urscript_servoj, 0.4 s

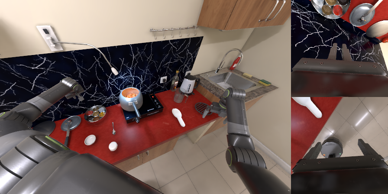R joints 48 11 68 14 -115 8, 641 -234 1099, 0 0 -100, 0 -100 0, 110. L joints 1 73 81 41 -73 67, 434 742 1124, 20 54 -82, -94 34 0, 15. Torso joints 915. Camera 133 35 1631, 67 28 -68, 39 -92 0
servoj([0.8426, 0.1967, 1.1817, 0.2359, -2.0022, 0.1409]) # right
rq_move(0) # right
servoj([0.0184, 1.2683, 1.4216, 0.7134, -1.2746, 1.1739]) # left
rq_move(220) # left
set_torso([0.915])

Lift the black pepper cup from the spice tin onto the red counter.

servoj([0.8474, 0.1986, 1.1866, 0.2384, -2.0120, 0.1429]) # right
servoj([0.0198, 1.2772, 1.4253, 0.7216, -1.2797, 1.1741]) # left
set_torso([0.900])
